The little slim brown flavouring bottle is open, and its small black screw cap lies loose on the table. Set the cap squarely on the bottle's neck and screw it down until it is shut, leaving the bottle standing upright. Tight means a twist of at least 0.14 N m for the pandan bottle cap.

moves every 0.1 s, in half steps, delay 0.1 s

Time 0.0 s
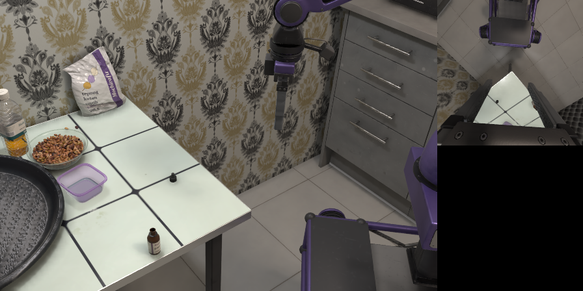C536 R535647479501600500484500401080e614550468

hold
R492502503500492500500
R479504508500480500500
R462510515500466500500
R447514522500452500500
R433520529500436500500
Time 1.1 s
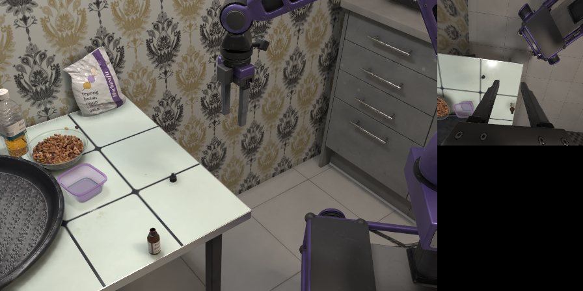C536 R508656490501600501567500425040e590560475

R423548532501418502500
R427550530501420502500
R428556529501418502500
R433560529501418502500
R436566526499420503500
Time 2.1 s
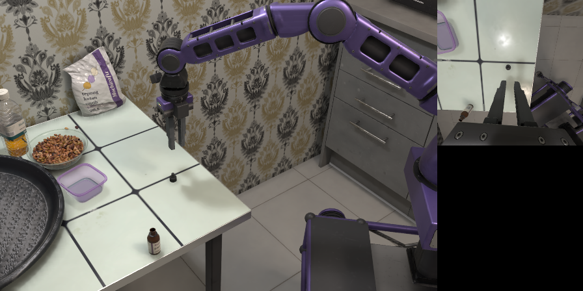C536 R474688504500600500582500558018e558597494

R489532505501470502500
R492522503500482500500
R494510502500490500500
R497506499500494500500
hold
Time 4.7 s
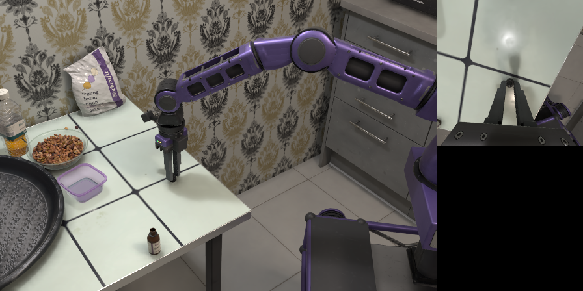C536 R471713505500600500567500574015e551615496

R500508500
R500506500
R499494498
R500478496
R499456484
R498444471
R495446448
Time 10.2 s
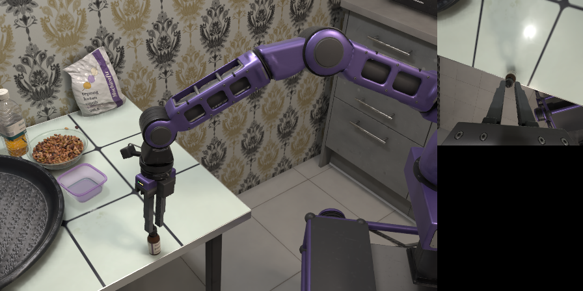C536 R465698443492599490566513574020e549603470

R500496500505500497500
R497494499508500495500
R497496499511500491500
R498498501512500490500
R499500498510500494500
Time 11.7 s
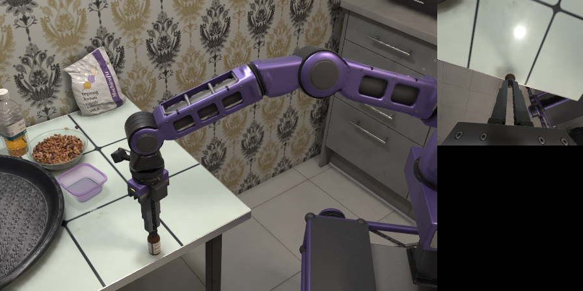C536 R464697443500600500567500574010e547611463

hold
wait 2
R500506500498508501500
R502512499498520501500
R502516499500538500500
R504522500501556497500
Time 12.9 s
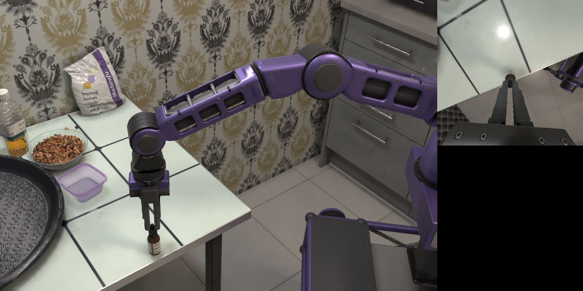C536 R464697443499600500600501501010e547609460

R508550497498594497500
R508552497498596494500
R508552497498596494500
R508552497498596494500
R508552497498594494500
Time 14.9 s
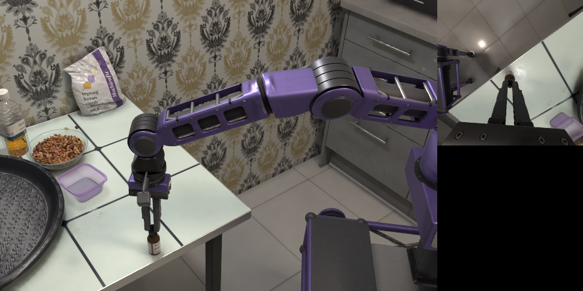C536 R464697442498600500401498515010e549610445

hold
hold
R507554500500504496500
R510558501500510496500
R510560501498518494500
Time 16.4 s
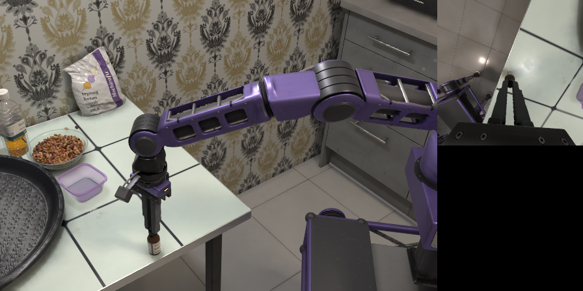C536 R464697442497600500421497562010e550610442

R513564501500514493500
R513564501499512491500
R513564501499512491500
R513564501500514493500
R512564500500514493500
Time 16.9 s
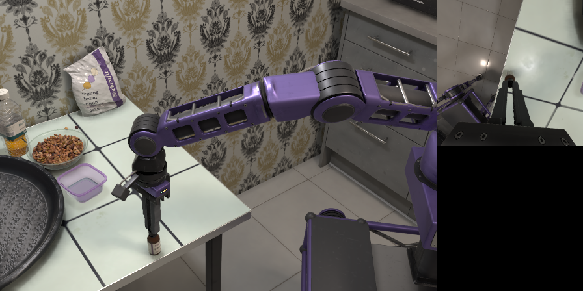C536 R464698442497600500428498569010e550611442

R512562500500512493500
R513562501500512493500
R513562501500514493500
R512562500499520491500
R512562500499524491500
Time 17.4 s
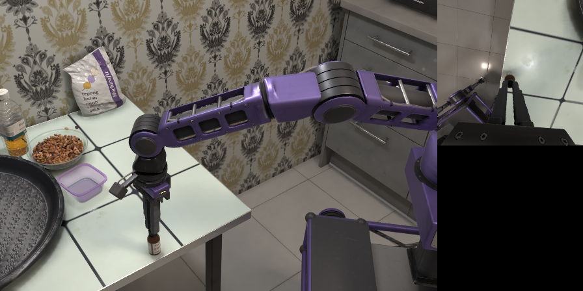C536 R464698442497600500436498577011e550611442

R512562500500518493500
hold
hold
hold
R511564502500508493500
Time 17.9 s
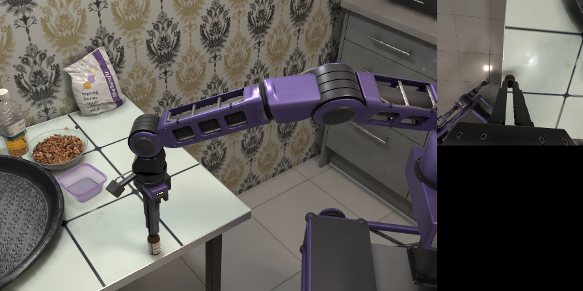C536 R464698442497600500443498582011e550611441

R511564502500514493500
R511566502500520493500
R513566501500524493500
R513566501500526493500
R511566502501524494500
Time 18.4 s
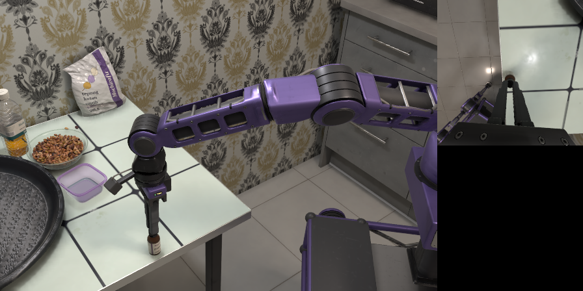C536 R464698442497600500455499589011e550612441

hold
R511566502500508493500
hold
hold
R507548500
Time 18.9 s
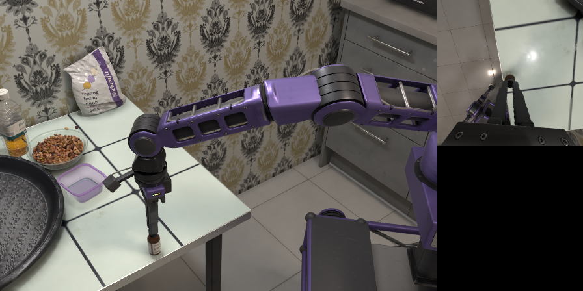C536 R464698442497600500462499593011e550612441

R504532500
R503520501501502494500
R500510500
R500506500
R500506500501500497515
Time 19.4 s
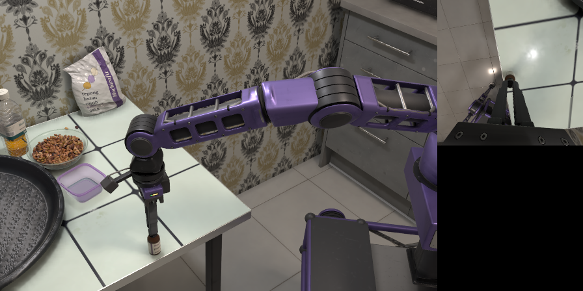C536 R464698442500600500463500593011e550613441

hold
R499504498500500500500
hold
R500498500500500500514
R498484501
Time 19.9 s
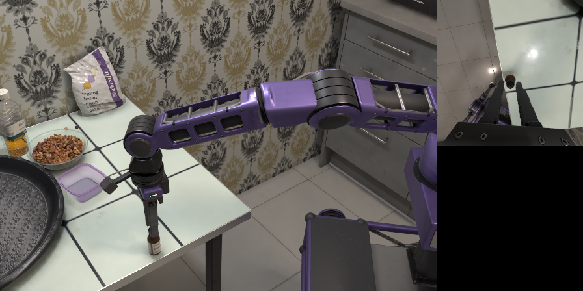C536 R464698442500600501463500593033e549614441

R498462501
R497434499
R497414499
R497416499
R497430499
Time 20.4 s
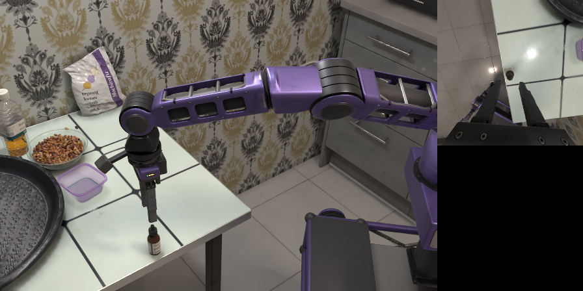C536 R464682442500600501463500593040e550609443

R498452501
R500468500
R500484500
R500494500
hold
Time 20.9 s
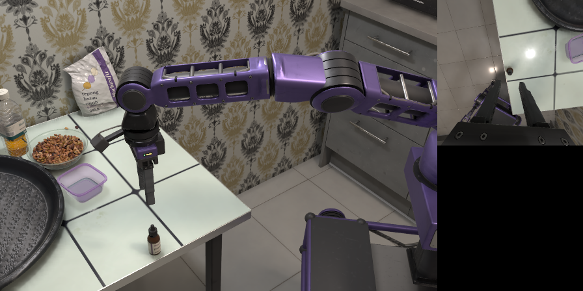C536 R463672442500600501463500593040e551606445

hold
hold
hold
hold
hold
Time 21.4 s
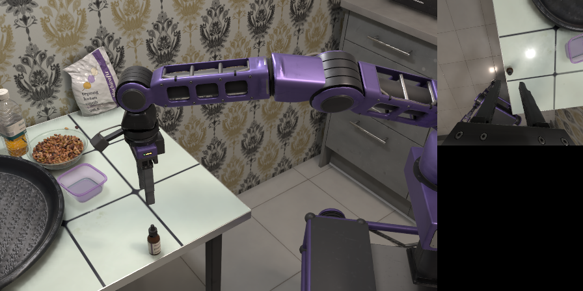C536 R463672442501600501463500593040e551606445

hold
hold
hold
hold
hold
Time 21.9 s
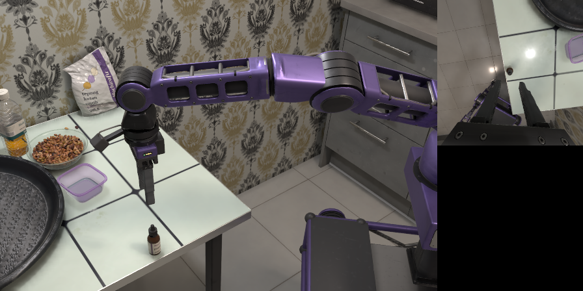C536 R463672442501600501463500593040e551606445

done
